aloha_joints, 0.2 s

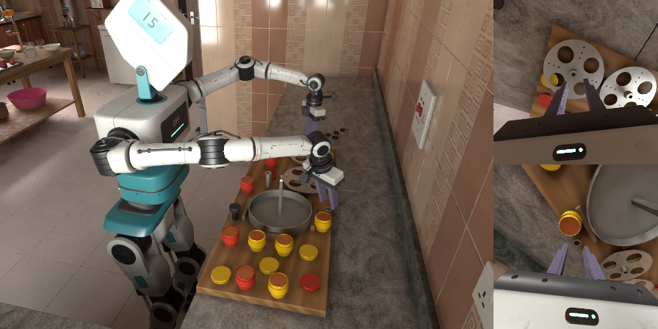R joints 99 -1 -115 33 -57 67 -22, 674 -7 106, 20 26 -94, -78 62 0, 37. L joints 112 42 -124 59 -66 83 -139, 573 403 119, -1 0 -100, 51 -86 -1, 39. Torso joints 385. Base. Camera 652 -1007 832, -22 83 -51, 97 24 -1
[1.953, 0.738, -2.164, 1.027, -1.160, 1.455, -2.425, 0.31, 1.734, -0.026, -2.004, 0.583, -0.992, 1.163, -0.380, 0.29, 0.385, 0.000, 0.000, 0.000]

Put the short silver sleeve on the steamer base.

[1.896, 0.732, -2.120, 0.961, -1.188, 1.451, -2.460, 0.31, 1.733, -0.025, -2.004, 0.586, -0.993, 1.160, -0.379, 0.29, 0.384, 0.000, 0.000, 0.000]
